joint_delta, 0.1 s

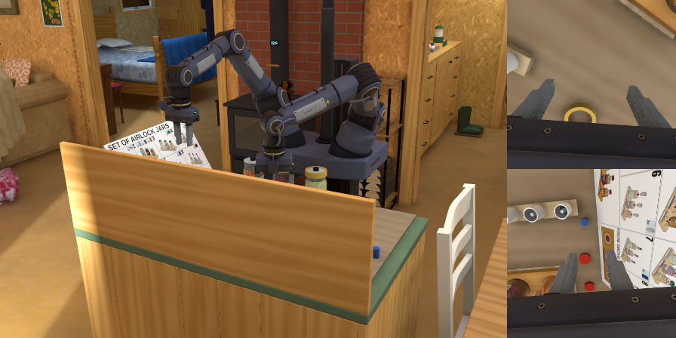R joints -10 39 -14 64 -11 78 1, 577 -254 250, 0 0 -100, 0 -100 0, 36. L joints 3 55 33 76 -49 71 -112, 555 83 126, -1 0 -100, -43 90 0, 92. Torso joints 590. Base. Camera 1903 857 783, -79 -50 -35, -52 85 -3

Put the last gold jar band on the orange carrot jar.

R500500500499500501500500 L501545486420494508542500 B500500500
